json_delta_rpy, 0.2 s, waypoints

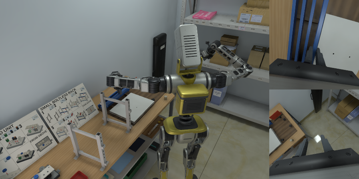R 489 -283 1179, 52 19 -84, 34 -94 0, 44. L 469 457 909, 13 -11 -99, -64 -77 0, 11. Base. Camera -1044 420 1943, 83 -5 -55, -9 -100 -3

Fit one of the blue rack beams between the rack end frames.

{"right": {"position": {"x": 0.0, "y": -0.1, "z": 0.2}}, "left": {"position": {"x": -0.2, "y": -0.5, "z": 1.4}, "rotation": {"roll": -0.1, "pitch": 0.0, "yaw": 0.0}, "grip": 0.00}}
